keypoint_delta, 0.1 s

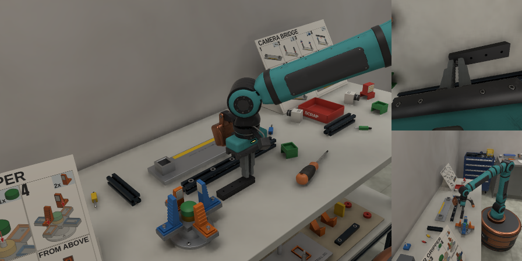R 93 582 829, 0 100 0, -80 0 -60, 8. Camera 620, -4 47 88, 100 9 0

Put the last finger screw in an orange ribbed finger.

R499487499495501496507501506
